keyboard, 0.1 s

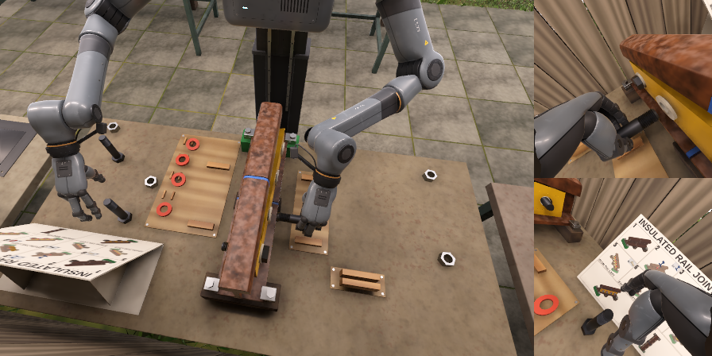R -456 647 327, 0 100 -1, 11 -1 -99, 95, tips 17 -10 123, 28 99 126, 6 104 125, -13 40 66. L 95 680 274, -14 99 2, 16 0 99, 17, tips 16 -30 123, 25 -63 125, 6 -63 124, -13 -42 57. Base. Camera 795, 0 86 51, 100 0 0

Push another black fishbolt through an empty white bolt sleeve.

L> x15
